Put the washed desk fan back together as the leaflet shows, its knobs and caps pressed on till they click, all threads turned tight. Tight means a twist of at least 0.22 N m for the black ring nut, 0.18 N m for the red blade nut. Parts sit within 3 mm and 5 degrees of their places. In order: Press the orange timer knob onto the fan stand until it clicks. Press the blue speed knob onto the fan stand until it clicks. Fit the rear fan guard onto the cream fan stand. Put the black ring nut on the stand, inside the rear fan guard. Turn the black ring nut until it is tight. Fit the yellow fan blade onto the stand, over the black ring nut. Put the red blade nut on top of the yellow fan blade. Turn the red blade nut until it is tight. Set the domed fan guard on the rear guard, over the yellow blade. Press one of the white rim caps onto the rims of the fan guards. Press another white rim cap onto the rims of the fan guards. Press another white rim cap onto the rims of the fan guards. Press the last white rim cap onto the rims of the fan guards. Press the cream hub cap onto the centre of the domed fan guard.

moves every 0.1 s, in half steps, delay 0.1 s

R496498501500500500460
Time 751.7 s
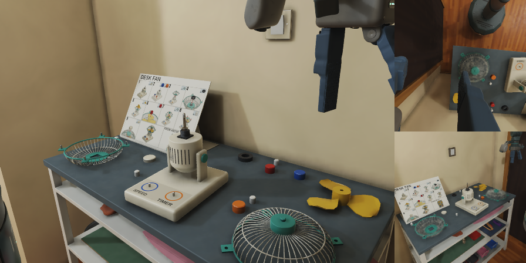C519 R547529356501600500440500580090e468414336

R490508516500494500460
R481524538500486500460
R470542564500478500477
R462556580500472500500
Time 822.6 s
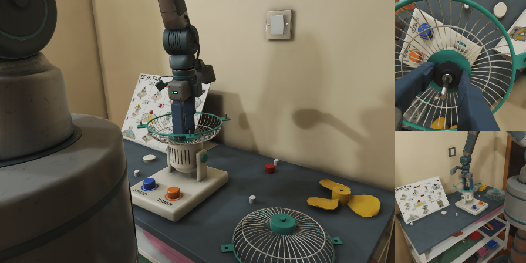C519 R491573463504600507549492587049e470425416

R505498493500532500500
hold
hold
R499496496500508500510
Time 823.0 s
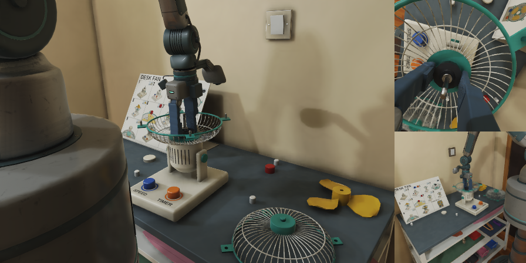C519 R492573462505600506562492578049e470425416

hold
hold
hold
R499494496
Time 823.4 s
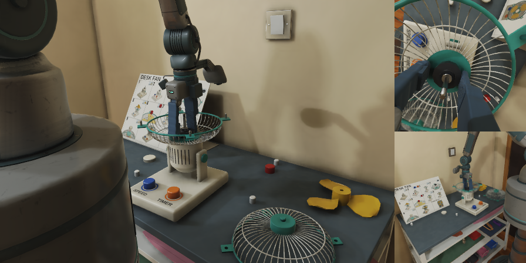C519 R492573462505600506564492576059e470425416

R501468498
R501434498
R501414498
R505416498500496500500
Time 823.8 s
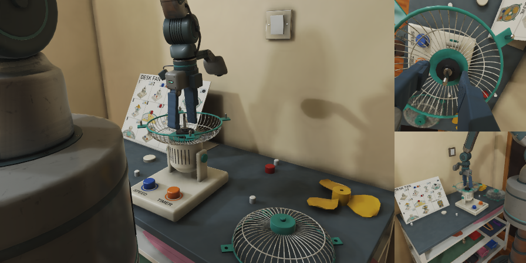C519 R493561462505600506565492575059e467418410

R529440489498484499500
R558468478497472501500
R588494465499456502500
R608512457499444502500
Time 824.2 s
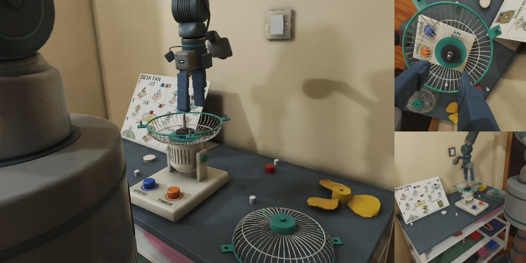C519 R504553458503600506548493588059e472415404

R614526453497438501500
R612534456497436501500
R610540458498434499500
R607544459499434497500
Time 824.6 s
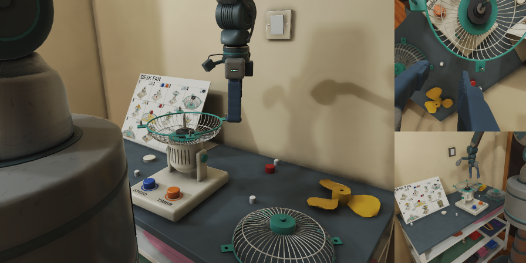C519 R529561449499600505502495600059e489423401

R607548459497434497500
R607552461496434499500
R606556463499436497500
R605558465499436497500
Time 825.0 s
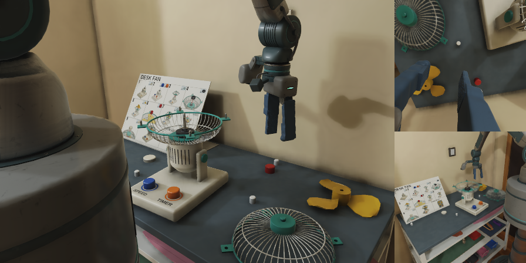C519 R553573441498600502454497589059e505437399

R605558466499434497500
R604560468499432496500
R602562470499434496500
R598562473499436496500
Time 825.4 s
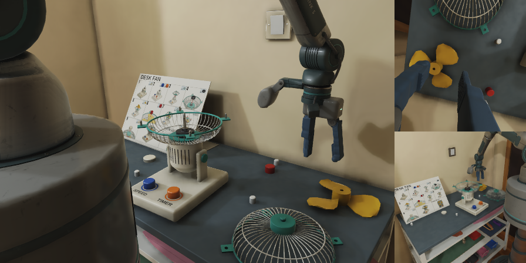C519 R577586434499600501417499555059e518457396

R579554481499448496500
R555544487499464496500
R527524495499482496500
hold
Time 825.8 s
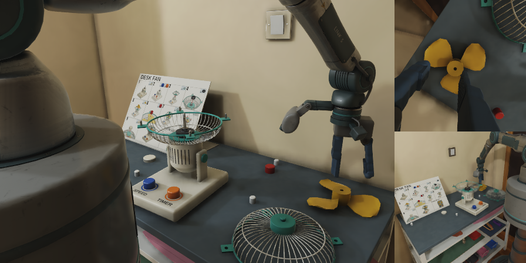C519 R590596430500600500404500529059e525472394

hold
R497496501501500498500
hold
hold
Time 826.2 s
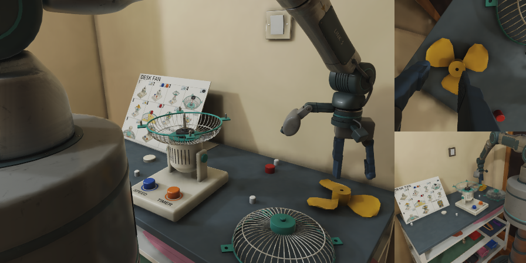C519 R590596431501600500404501529059e524472394

hold
hold
R496496501
R495496502
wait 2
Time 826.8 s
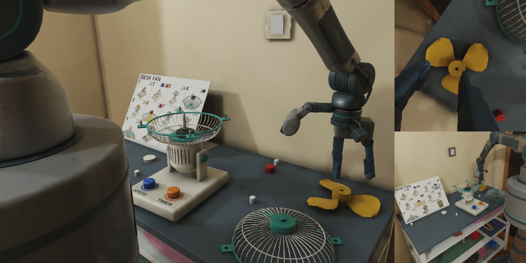C519 R590596431501600500404501529059e524472394

hold
R491500501500502500497
R484502503500504500500
R482502502500506500500
R485508501
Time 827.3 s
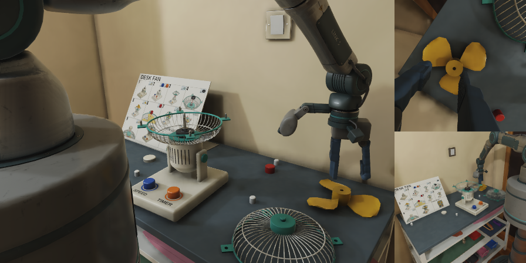C519 R588597432501600500405501531056e524471395

R487538500500502500500
R492564499500502500500
R498558499
R500536500
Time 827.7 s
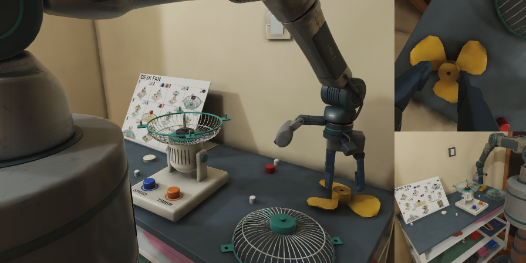C519 R586608432500600500406501533056e525480396

R498514499
hold
hold
hold
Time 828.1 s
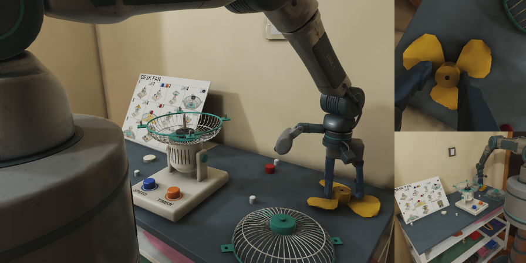C519 R586610432501600500406501533056e525481396

R496498499500500500460
R496498499500500500460
R498496499500500500460
R498496499500500500460
R498492499501500498490
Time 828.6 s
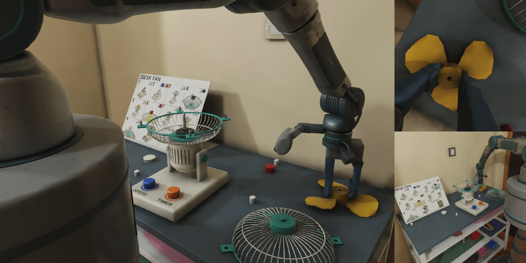C519 R586610432501600500406501533040e525482396

R496466499501500498490
R491434501500500500490
R472406507
R450394515500498500500
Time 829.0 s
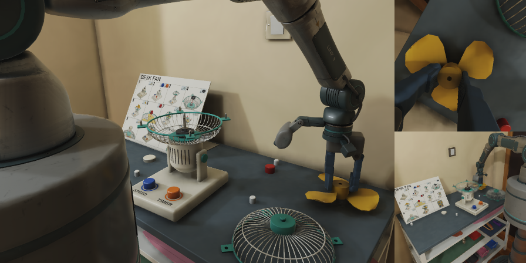C519 R585601432501600500406501533040e523469396

R433392521498496499500
R422398524
R415404526499498502500
R411410526
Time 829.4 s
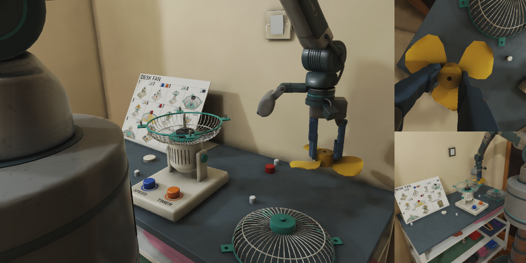C519 R571579437502600500405502531040e511445398

R404416528499496502500
R399420529
R397426530
R394432531499498504500
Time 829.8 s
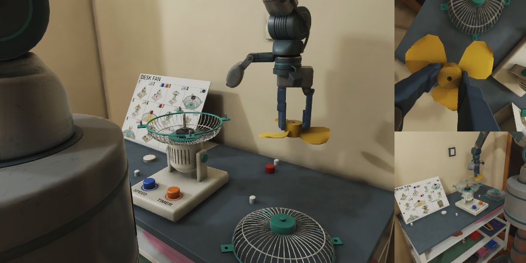C519 R550561443502600500404502529040e496427399

R391440534
R387446533499496502500
R383452533
R382460535
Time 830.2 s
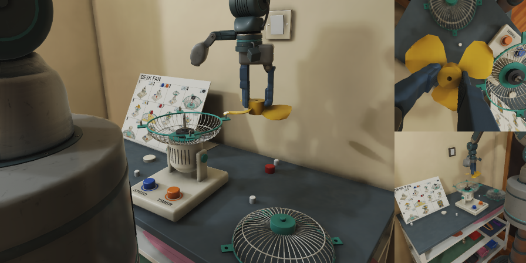C519 R526549450502600500404502528040e480415399

R380470535
R379480536499498502500
R379490536
R384500534
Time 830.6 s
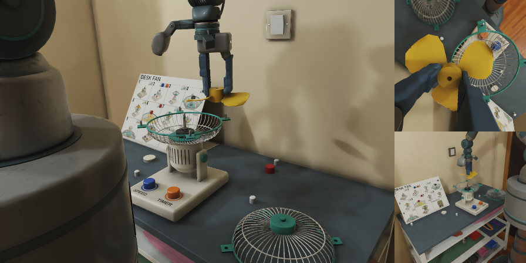C519 R500543458502600499404502527040e466411401

R409510525
R439514517
R467510510
R486504504
